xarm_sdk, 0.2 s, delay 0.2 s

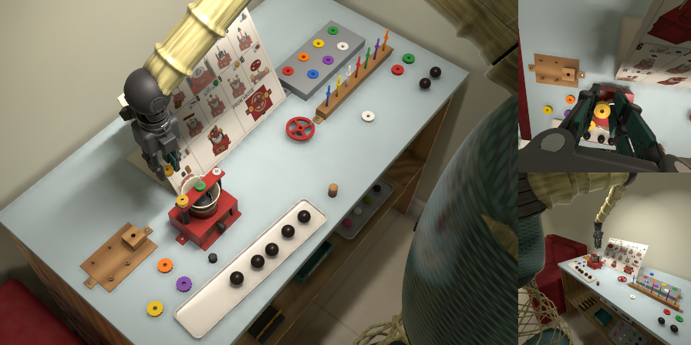R 751 58 992, 0 1 -100, -23 -97 -1, 25. Base. Camera 146 552 2062, 33 -46 -83, -81 -58 0
arm.set_servo_cartesian([751.2, 58.3, 991.7, -179.6, 0.0, -13.5])
arm.set_gripper_position(188)
base.move(0.0, 0.0, 0.0)

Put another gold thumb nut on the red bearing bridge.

arm.set_servo_cartesian([737.6, 43.8, 1002.4, -180.4, 0.1, -30.9])
arm.set_gripper_position(4)
